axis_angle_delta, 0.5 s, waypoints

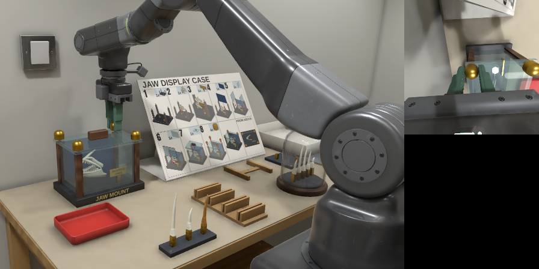R 771 16 151, 0 0 -100, -100 -3 0, 24. Base. Camera -177 545 436, 71 -64 -27, -66 -75 4

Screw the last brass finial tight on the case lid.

position: 0.0 -0.1 0.0; rotation: -0.02 0.00 -1.00 28.2; gripper: 3.9
base: 0.0 0.0 0.0
